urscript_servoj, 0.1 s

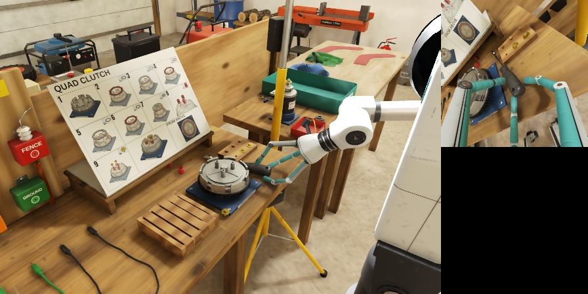R joints -48 51 18 132 -147 35 8, 385 -300 9, 73 15 -66, -60 -30 -74, 46, tips 0 -30 199, 26 15 199, -25 13 199. Torso joints 431. Base. Camera 59 414 591, 48 -69 -54, -82 -57 0
servoj([-0.8419, 0.8824, 0.3188, 2.2999, -2.5625, 0.6111, 0.1341])
rq_move(188)
set_thumb([0.000, -0.030, 0.199])
set_index([0.026, 0.015, 0.199])
set_middle([-0.025, 0.013, 0.199])
set_torso([0.431])
set_base([0.000, 0.000, 0.0000])

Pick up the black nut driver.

servoj([-0.7394, 0.8368, 0.3052, 2.3021, -2.5014, 0.7831, 0.1944])
rq_move(180)
set_middle([-0.031, 0.018, 0.201])
set_base([0.000, 0.000, -0.0003])
